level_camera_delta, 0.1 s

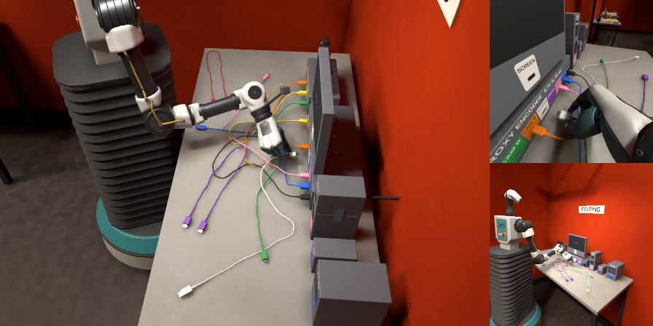R 140 1047 1013, 56 83 -4, -6 0 -100, 5, tips 15 33 124, 15 61 125, 7 45 63, -10 42 56, -22 42 51. Base. Camera 1089, 0 73 68, 100 0 0

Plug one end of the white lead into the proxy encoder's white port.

R518506498500500500495t502515495i502484495m500500500r500500500l500500501 B500500500
